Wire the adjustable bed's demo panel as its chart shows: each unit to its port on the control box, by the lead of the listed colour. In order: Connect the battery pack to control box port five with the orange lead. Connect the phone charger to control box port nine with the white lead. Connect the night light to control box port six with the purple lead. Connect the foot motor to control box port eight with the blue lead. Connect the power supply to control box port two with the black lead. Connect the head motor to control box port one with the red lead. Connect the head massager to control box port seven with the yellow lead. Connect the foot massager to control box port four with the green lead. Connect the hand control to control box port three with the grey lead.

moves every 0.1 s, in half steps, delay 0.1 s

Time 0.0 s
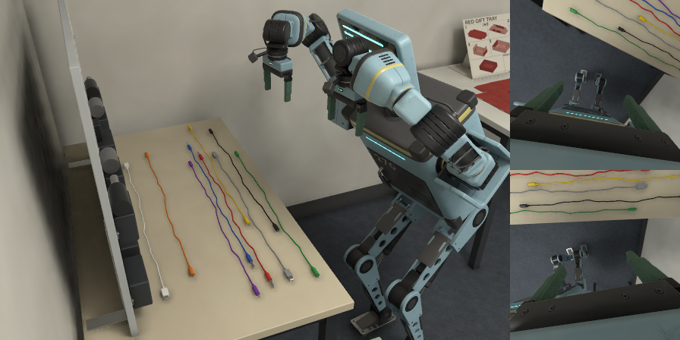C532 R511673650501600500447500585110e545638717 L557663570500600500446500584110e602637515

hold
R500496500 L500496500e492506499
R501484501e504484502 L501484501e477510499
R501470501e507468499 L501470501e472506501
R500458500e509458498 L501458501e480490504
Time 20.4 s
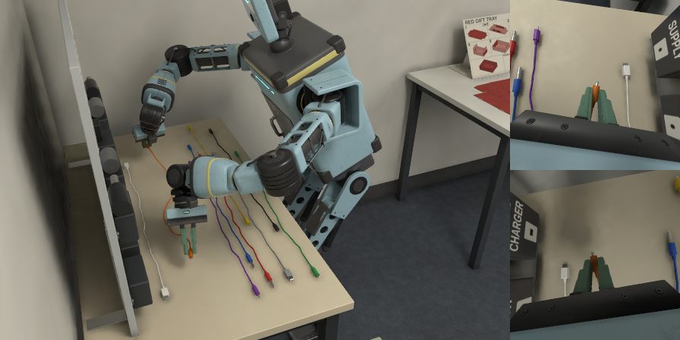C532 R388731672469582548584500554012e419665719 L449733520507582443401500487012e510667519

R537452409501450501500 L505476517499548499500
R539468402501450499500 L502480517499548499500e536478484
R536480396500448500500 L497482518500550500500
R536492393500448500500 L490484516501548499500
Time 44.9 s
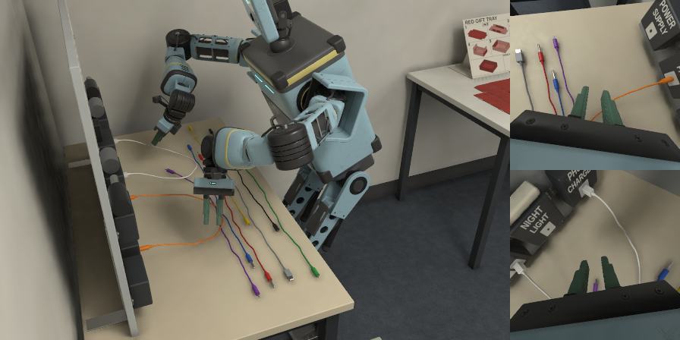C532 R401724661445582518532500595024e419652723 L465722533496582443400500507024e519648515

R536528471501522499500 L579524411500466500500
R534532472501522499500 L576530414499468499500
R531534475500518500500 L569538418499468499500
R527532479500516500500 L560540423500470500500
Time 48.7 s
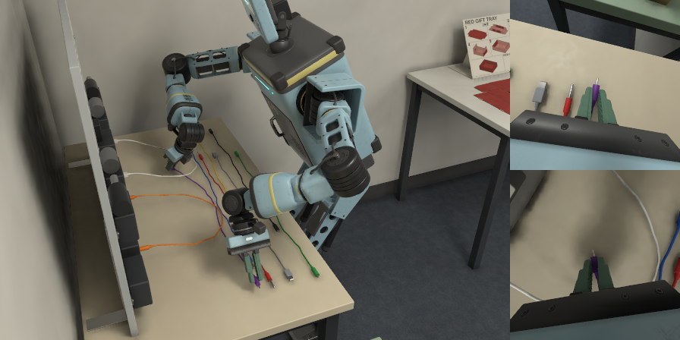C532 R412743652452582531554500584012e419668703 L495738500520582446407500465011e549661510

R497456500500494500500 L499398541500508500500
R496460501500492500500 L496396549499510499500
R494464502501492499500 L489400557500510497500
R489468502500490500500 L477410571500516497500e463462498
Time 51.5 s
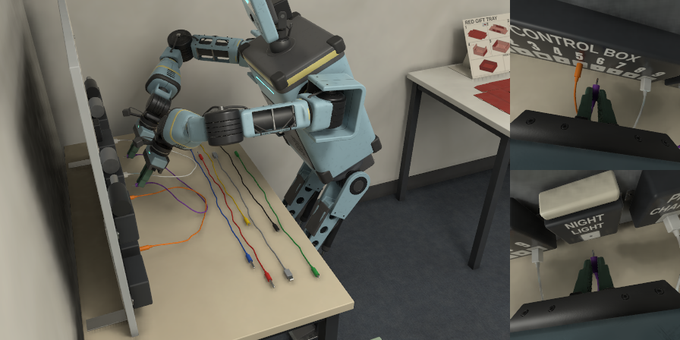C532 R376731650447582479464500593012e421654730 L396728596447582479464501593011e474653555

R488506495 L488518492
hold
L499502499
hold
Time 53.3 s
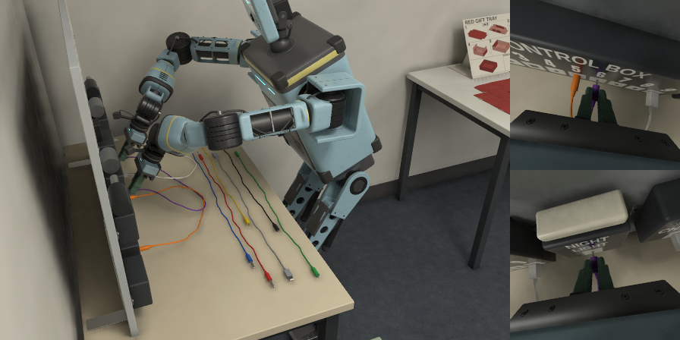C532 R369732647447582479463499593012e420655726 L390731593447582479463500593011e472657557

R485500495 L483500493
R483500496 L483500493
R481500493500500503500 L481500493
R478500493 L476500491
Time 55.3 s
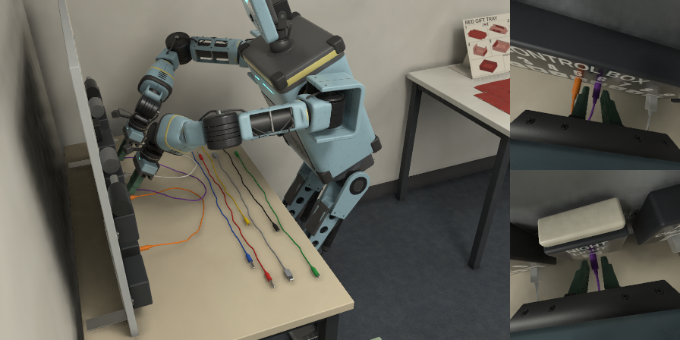C532 R369730648446582481466499594023e419655726 L390729592447582477460500592022e472657557

R566458548500538500500e509470532 L597460468500468500500
R569468554497546500500e507478520 L612470455500458497500
R565484555499550499500e505488514 L615484443500452497500
R560494553501550499500e501496504 L613494435499450499500
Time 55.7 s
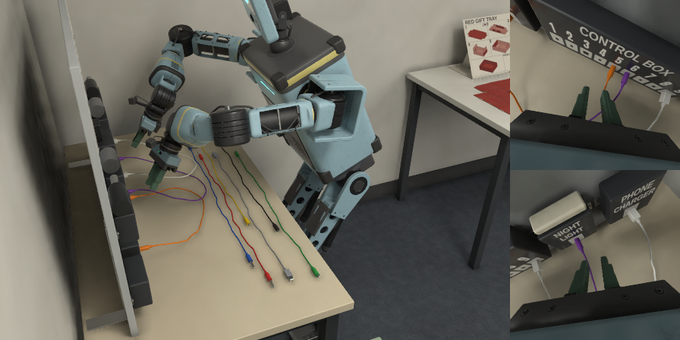C532 R383722658443582496494501600023e421650732 L412722584455582465438500579022e478649547

R559498552501550499500e500498500 L612498430500448500500
R562504552501552499500e498506494 L612502425501448499500
R562506552501552499500e498506494 L608500423500448497500
R565512552501550499500 L610502422500448497500
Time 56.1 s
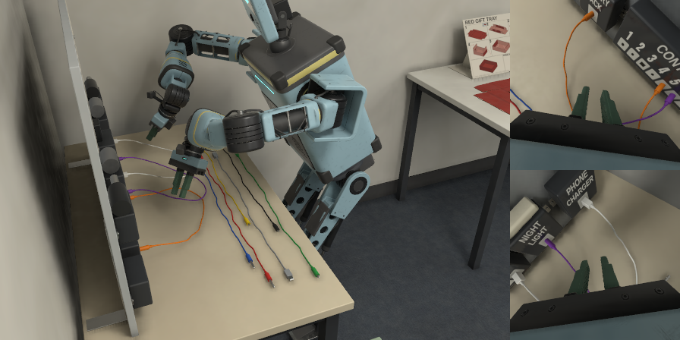C532 R396722670445582518532500595023e421649732 L436721569470582451414499550022e488647536

R562514552500550500500 L608500423499448499500e560498450
R563518551500550497500 L608506423499448499500e564502452
R563520551500552497500 L607512424499448499500e571510451
R562524549501550499500e499516499 L607522427500448497500e575520452
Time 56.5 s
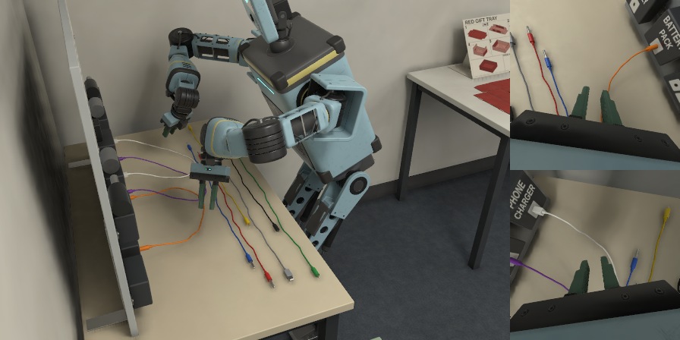C532 R410724681456582536564500577023e421653733 L460722552491582443401499514022e501648525

R557528546501550499500e499504496 L604530430500448497500e579524457
R550536541501548499500e499510499 L596542434499452499500e575528464
R542538535500544500500 L580548440500456500500
R530534525500532500500 L555542457500466500500
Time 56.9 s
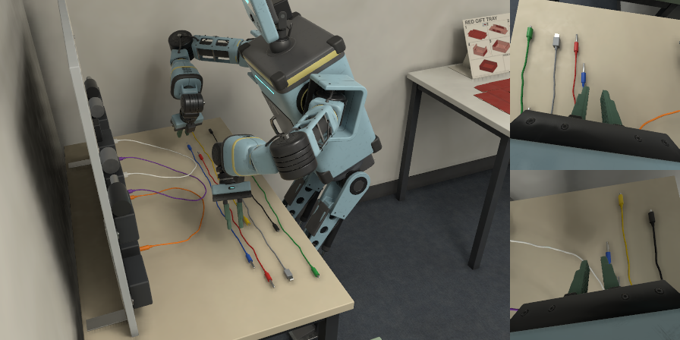C532 R421731690472582550588500548023e421655732 L481729537513582444403500477022e518653515

R516522515500520500500 L531526472500478500500
R507512507 L513514488
hold
R500500500500502500500
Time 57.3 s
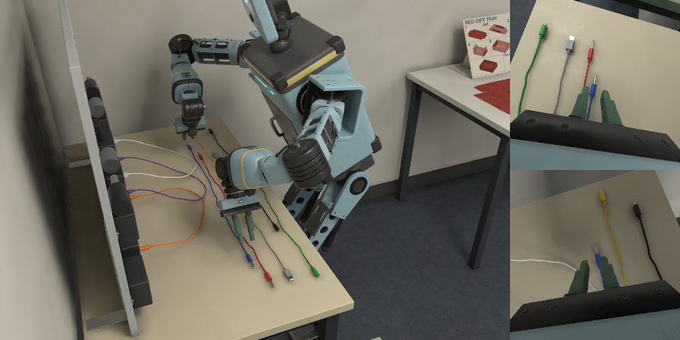C532 R425735693479582553593500537023e421659733 L488734532521582447407500464022e526657512

hold
R500500500
R501502501 L500502500
R500512506 L502512496
R498526510 L503524492500498500500
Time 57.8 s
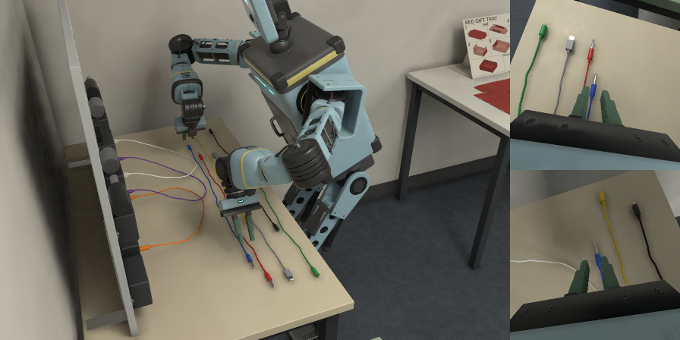C532 R425735694479582554593500536023e421660734 L488734532520582447407500464022e526657512

R495538515 L504538489
R495544518 L504546486
R498538513 L502538490
R500526506 L502526496
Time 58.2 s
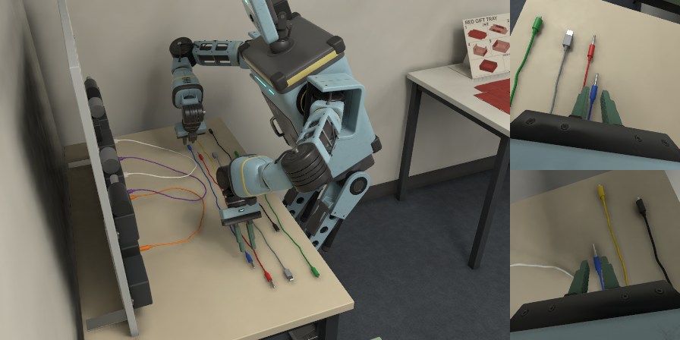C532 R424743697479582554593500536023e422664735 L488742530521582447407500463022e526660512

R499520501 L501520499500500500500
R499520501 L500518500
R500516500 L500514500
R500510500 L500510500
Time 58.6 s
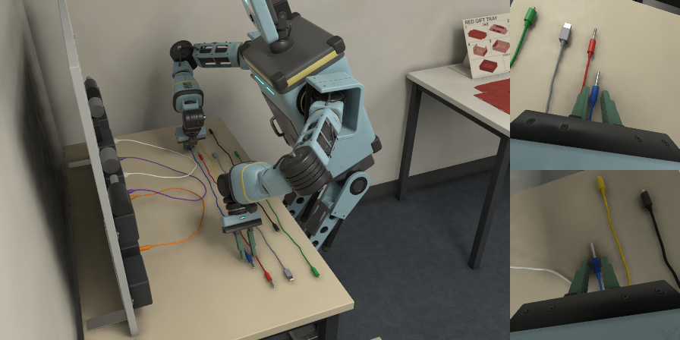C532 R424748698479582554593500536023e422666735 L489747529521582447407500463022e525663513

L500506500
hold
hold
R502504496 L500502500
R502502493 L500500500
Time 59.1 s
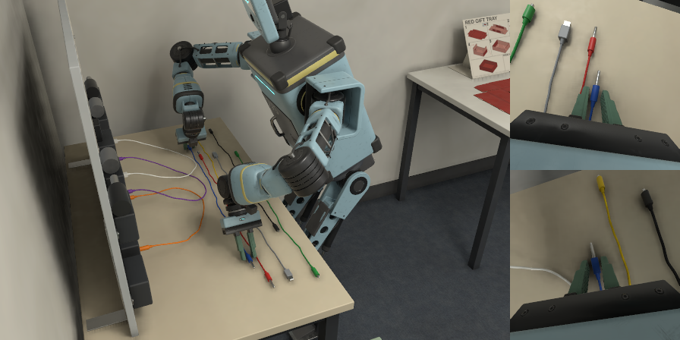C532 R424748698479581554593500536023e422667734 L489748529521582446407500463022e524663513

L500502500
R503504495497500500477 L500504500500500500478
R502504496
hold
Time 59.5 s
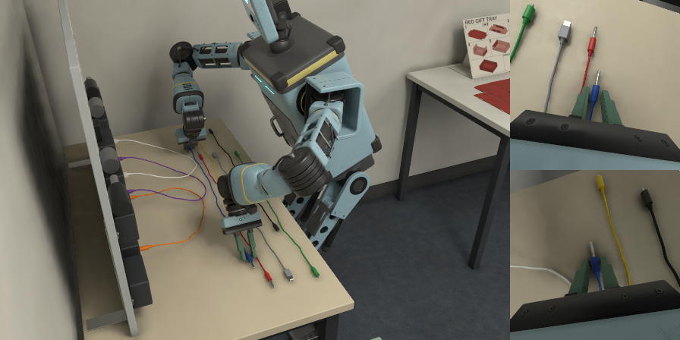C532 R425748697479581555593499536016e422667734 L489748529521582446407500463022e524663513

hold
R497502497 L499500499
R497486497 L499486499e501486499
R500464497e500472506 L499464501
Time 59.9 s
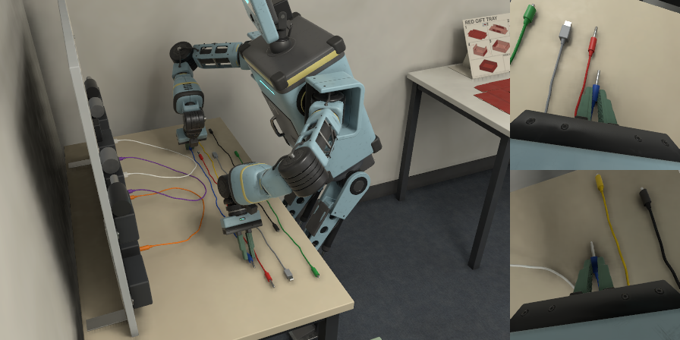C532 R425748697479582554593500536011e422667734 L489748529522582446407500463012e524663513

R504434499500498500500 L498436507
R504412496 L496412511
R500394494500496500500e506436513 L489396518500504500500
R496386496501494499500e509410508 L481390524500508500500
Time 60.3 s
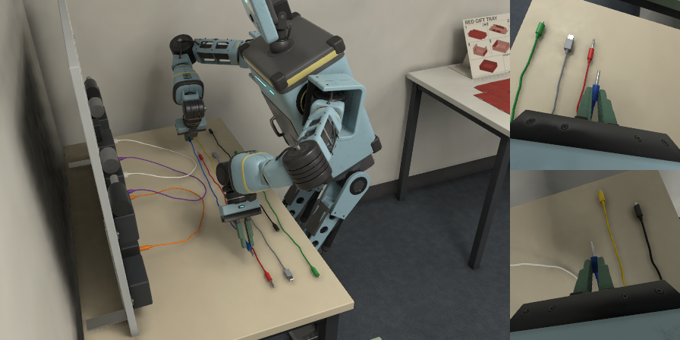C532 R425735696478582553593501537011e422659736 L488735531521582447407500463012e527657512

R491384492501490499500e513394502 L469390535499512499500
R482392489501482499500e520412504 L456400547499518499500e453440520
R471414485500474500500e518446511 L439422564499526499500e428432539
R461434483501466501500e515474516 L423440582500534500500e410424553
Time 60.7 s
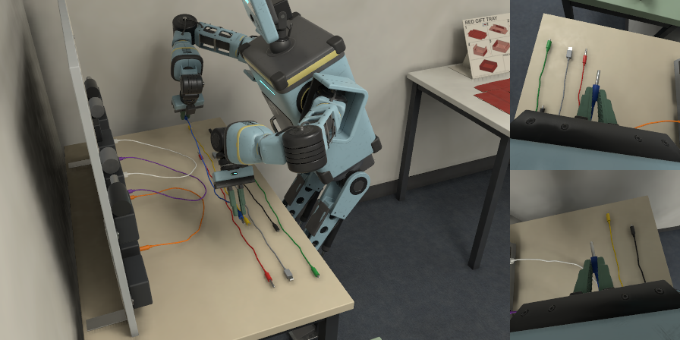C532 R423711694474582551589500545011e425639738 L482712538516582445404500472012e523645514

R457456485501460501500 L417462590501540499500e408436565
R454464482500458500500 L414472592500542500500e414454566
R455468479500456500500 L412478594500544500500e418472567
R453472477500454503500 L409482594500546500500e425484566
